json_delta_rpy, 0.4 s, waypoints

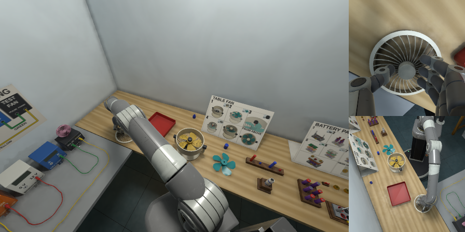R 778 160 41, -2 -5 -100, -28 -96 5, 53, tips 0 -39 176, 30 37 178, 0 37 178, -30 37 178. Base. Head -27 46. Camera 12 120 891, 62 -31 -72, -45 -89 0

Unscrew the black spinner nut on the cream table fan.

{"arm": {"position": {"x": -2.5, "y": -2.5, "z": 40.2}, "rotation": {"roll": 0.0, "pitch": 0.0, "yaw": -0.7}, "grip": 0.33, "thumb": {"thumb_x": 0.0, "thumb_y": 2.4, "thumb_z": 0.0}, "index": {"index_x": 0.0, "index_y": -1.9, "index_z": 0.0}, "middle": {"middle_x": 0.0, "middle_y": -2.8, "middle_z": 0.0}, "ring": {"ring_x": 0.0, "ring_y": -1.8, "ring_z": 0.0}}, "base": {"forward": 0.1, "left": 0.0, "turn_left": 0.0}}
